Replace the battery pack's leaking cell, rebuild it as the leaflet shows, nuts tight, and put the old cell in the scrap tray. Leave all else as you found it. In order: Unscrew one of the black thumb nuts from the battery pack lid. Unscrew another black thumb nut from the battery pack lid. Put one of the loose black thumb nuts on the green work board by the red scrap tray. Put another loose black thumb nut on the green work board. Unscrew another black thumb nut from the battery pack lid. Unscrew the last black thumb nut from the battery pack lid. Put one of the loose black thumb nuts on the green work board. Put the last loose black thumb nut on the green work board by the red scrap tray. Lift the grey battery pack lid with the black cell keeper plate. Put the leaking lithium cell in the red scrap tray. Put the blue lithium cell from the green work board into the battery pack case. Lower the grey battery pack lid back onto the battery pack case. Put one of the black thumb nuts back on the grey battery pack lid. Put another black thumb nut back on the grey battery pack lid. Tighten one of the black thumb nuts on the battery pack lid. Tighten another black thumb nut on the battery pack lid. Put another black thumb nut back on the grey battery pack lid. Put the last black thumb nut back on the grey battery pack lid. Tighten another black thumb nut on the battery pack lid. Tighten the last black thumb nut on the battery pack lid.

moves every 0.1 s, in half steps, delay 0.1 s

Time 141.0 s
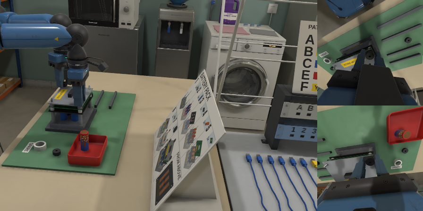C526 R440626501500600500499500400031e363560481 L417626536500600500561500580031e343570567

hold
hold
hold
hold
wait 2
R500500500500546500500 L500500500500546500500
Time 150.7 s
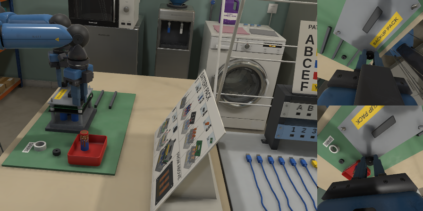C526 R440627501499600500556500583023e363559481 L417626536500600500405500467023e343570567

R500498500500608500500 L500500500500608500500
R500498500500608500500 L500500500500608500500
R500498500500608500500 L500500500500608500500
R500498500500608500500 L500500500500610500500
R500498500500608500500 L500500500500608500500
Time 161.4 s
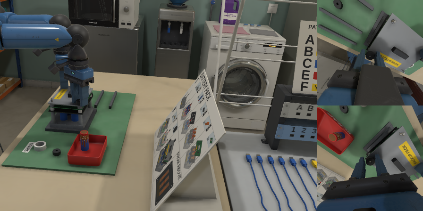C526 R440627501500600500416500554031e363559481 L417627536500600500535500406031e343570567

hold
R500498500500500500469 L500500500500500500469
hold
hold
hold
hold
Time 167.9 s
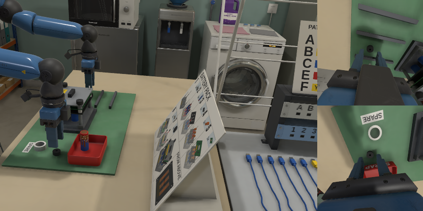C526 R430643461499600500506500600038e352566466 L434643575500600500499500400038e355567576

R498522501 L500522500
R498544501 L500544500
R500544500 L500544500
R502532499501500497500 L500532500
R500522500 L500522500
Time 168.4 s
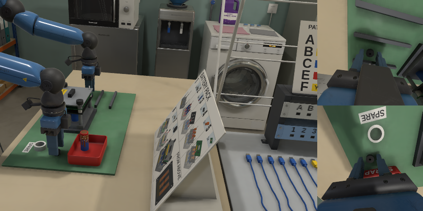C526 R430651462500600500506500600038e355565466 L434651575500600500499500400038e358566576

R498512501 L500512500
hold
R500500500
R500500500500500500462 L498500501500500500462
hold
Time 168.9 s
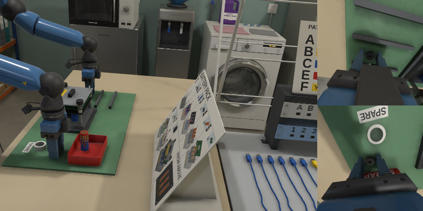C526 R430653462500600500506500600038e356564466 L434653575500600500499500400038e359565576

hold
hold
L499498498
R500498500
hold
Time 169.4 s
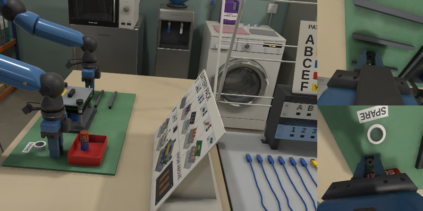C526 R430653462500600500506500600024e356564466 L434653575500600500499500400024e359565576

hold
hold
R500478500 L500478500
R500452500500492500500 L500454500500494500500
R497432499500454500500 L500432500500464500500
R498416501500414500500 L498418501501432502500
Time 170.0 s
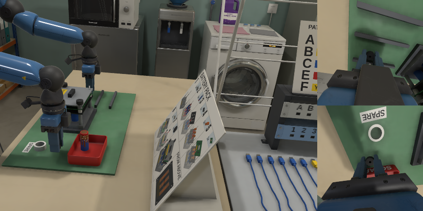C526 R430646462500600500499500600023e353565466 L434647575500600500505500400024e357566576

R496410506498396501500 L499412496501418502500
R494412513498394501500 L501414489500416500500
R489420529499394503500 L505420471500416500500
R483430550501392502500 L510428453501416502500
R476450567501390502500 L514446434501416502500
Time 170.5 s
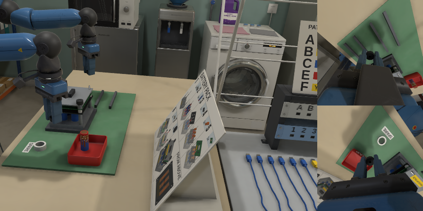C526 R427621468501600500412500547023e347568468 L435622569500600500578500438024e355567574

R471468579501392502500 L517464423498416501500
R468482587501392502500 L518478414498416501500
R470490586500394500500 L517488412500416500500
R469492584500394500500 L517492417499416498500
R471492577500394500500 L515494423499416498500
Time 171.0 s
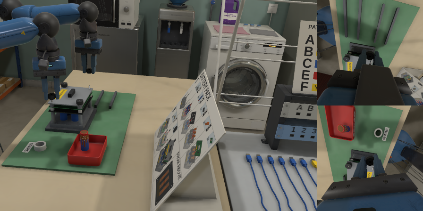C526 R420616488500600499409500458023e343569473 L439616549500600501600500505024e361564567

R478494560502392499500 L510494440500416500500
R484496541503392501500 L508494460500416500500
R492498526501394502500 L504496475497416499500
R497498516500402500500 L504498486497422499500
R496500508500438500500 L502500493500452500500
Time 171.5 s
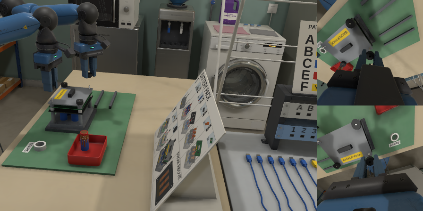C526 R416615501500600500488500401023e341570477 L441615536500600500566500575024e365561561

R497500505 L501500496
L499498498500498500500
hold
hold
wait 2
R500516500 L499518498
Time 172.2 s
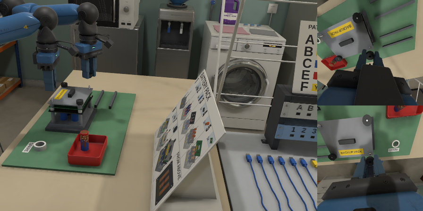C526 R415615502500600500506500400023e341570477 L441615535500600500555500583024e366560561

R497534499 L499534498
R497534499 L500536500
R500526500 L500528500
R500518500 L498518501
R498514501 L498512501
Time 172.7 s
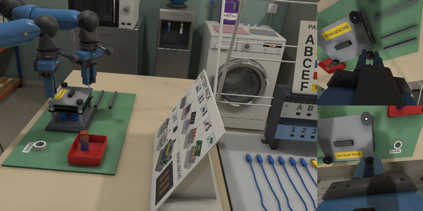C526 R415622502500600500506500400023e340570477 L441623535500600500555500583024e366560561

R498512501 L500512500
R500512500 L500512500
R500510500 L500510500
R500508500 L500508500
hold
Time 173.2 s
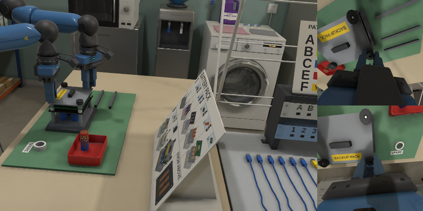C526 R415626502500600500506500400023e340570476 L441626535500600500555500583024e366560561

hold
R500500500500544500500 L500502500500544500500
R500500500500590500500 L500502500500590500500
R500500500500608500500 L500502500500608500500
R500500500500608500500 L500502500500610500500
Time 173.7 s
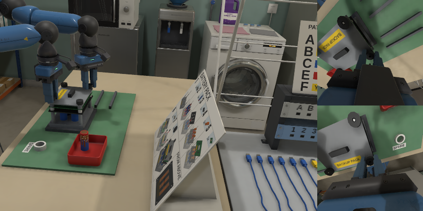C526 R415626502500600500473500404023e340570476 L441626535500600500579500561024e366560561

R500500500500608500500 L498502501500610500500
R500500500500608500500 L498502501500610500500
R500500500500608500500 L500502500500610500500
R500500500500608500500 L500502500500608500500
R500500500500608500500 L500502500500608500500
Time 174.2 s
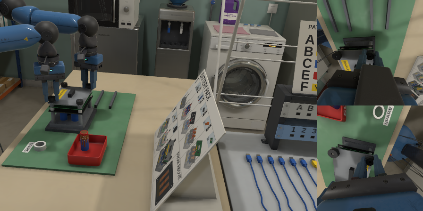C526 R415626502500600500404500474023e340570476 L441626535500600500593500463024e366560561

R500500500500608500500 L500502500500610500500
R500500500500608500500 L500502500500610500500
R500500500500608500500 L500502500500610500500
R500500500500608500500 L500502500500610500500
R500500500500608500500 L500502500500608500500
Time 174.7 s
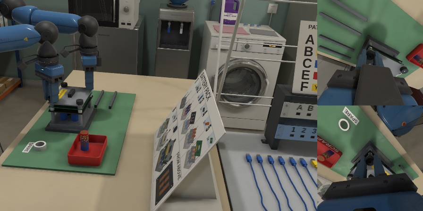C526 R415626502500600500428500569023e340570476 L441626535500600500516500401024e366560561

R500500500500608500500 L500502500500610500500
R500500500500606500500 L500502500500610500500
R500500500500608500500 L500502500500610500500
R500500500500608500500 L500502500500610500500
R500500500500608500500 L500502500500608500500
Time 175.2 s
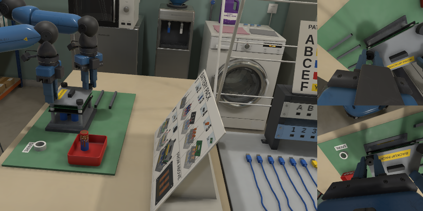C526 R415626502500600500531500595023e340570476 L441626535500600500418500443024e366560561

R500500500500608500500 L500502500500608500500
R500500500500608500500 L500502500500610500500
R500500500500608500500 L500502500500610500500
R500500500500608500500 L500502500500610500500
R500500500500608500500 L500502500500610500500
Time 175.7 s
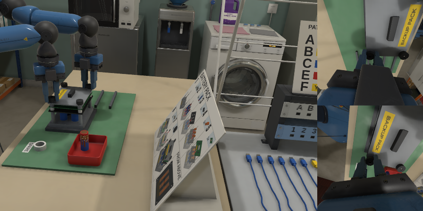C526 R415626502500600500595500532023e340570476 L441626535500600500405500531024e366560561

R500500500500608500500 L500502500500610500500
R500500500500608500500 L500502500500610500500
R500500500500608500500 L500502500500610500500
R500500500500602500510 L500502500500600500510
R500500500500564500508 L498502501500564500507
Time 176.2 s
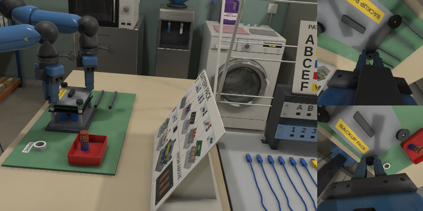C526 R415626502500600500576500436023e340570476 L441626535500600500478500598024e366560561

hold
hold
R500500500500500500500
hold
R498500501500492500500 L499498498500494500500
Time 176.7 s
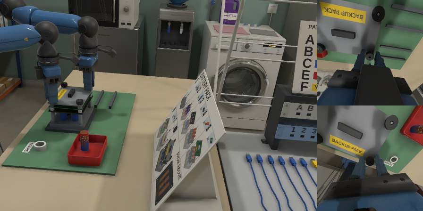C526 R415626502500600500555500417031e340570476 L441627535500600500506500600031e366560561

R498500501500454500500 L499498498500456500500
R500500500500414500500 L500500500500414500500
R500498500500396500500 L500500500500394500500
R500498500500392500500 L500498500500392500500
R500500500500392500500 L500498500500392500500
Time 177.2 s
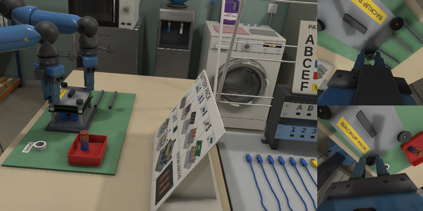C526 R415626502500600500590500457031e340570476 L441627535500600500454500589031e366560561

R500500500500392500500 L500500500500392500500
R499500498500392500500 L500500500500392500500
R499498498500392500500 L500498500500392500500
R500498500500392500500 L500498500500392500500
R500500500500392500500 L498500501500392500500
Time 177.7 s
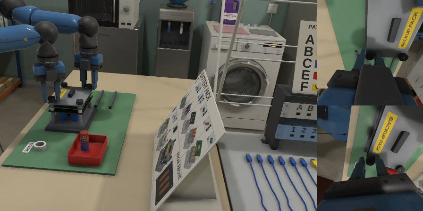C526 R415626502500600500577500564031e339570476 L441626535500600500400500496031e366560561

R500500500500392500500 L498500501500392500500
R498498501500392500500 L500498500500392500500
R498498501500392500500 L500498500500392500500
R500500500500392500500 L500500500500392500500
R500500500500392500500 L500500500500392500500
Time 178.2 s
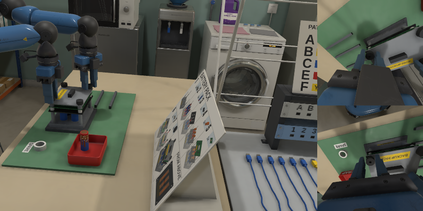C526 R415626502500600500485500599031e339570476 L441626535500600500452500412031e366560561

R500498500500392500500 L500500500500392500500
R500498500500392500500 L500498500500392500500
R500498500500392500500 L500498500500392500500
R500500500500392500500 L500498500500392500500
R500500500499392498500 L498500501500392500500
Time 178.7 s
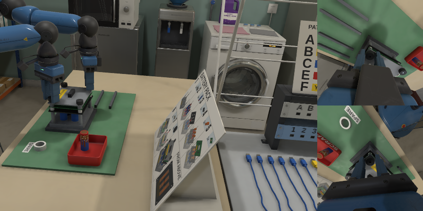C526 R415626502500600501412499548031e340570476 L441626535500600500541500409031e366560561

R500500500499392498500 L500500500500392500500
R498500501500392500500 L500500500500392500500
R500498500500392500500 L500498500499392498500
R500498500500392500500 L500498500499392498500
R500500500500392500500 L500500500500392500500
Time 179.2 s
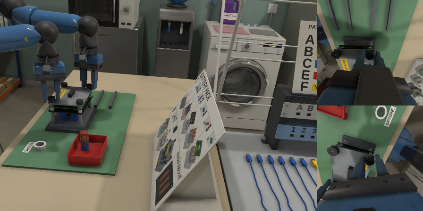C526 R415626502500600500414500449031e340570476 L441626535500600500599500489031e366560561

R500500500499392498500 L500500500500392500500
R500498500499394498500 L498498501500392500500
R498498501500400500500 L498498501500400500500
R498500501500438500500 L500500500500438500500
R500500500500478500500
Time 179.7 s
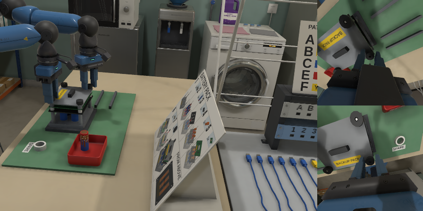C526 R415626502500600500497500400031e340570476 L441626535500600500563500578031e366560561

hold
R500500500500500500469 L500498500500500500469
hold
hold
hold
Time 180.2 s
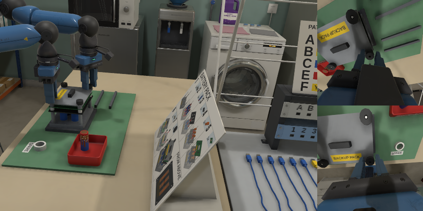C526 R415626502500600500507500400029e340570476 L441626535500600500555500583024e366560561

hold
hold
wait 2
R500498500500546500500 L500500500499546498500
R500498500500592500500 L500500500500592500500
R500498500500608500500 L500500500500606500500
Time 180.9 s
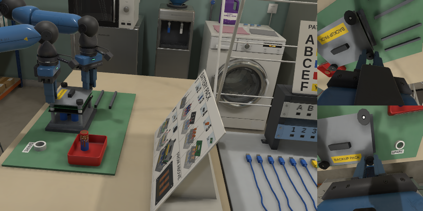C526 R415626502500600500493500400024e340570476 L441626535500600500566500575023e366560561

R500498500500608500500 L500500500500608500500
R500498500500608500500 L500500500500608500500
R500498500500608500500 L500500500500608500500
R500498500500608500500 L498500501500608500500
R500498500500608500500 L498500501500608500500
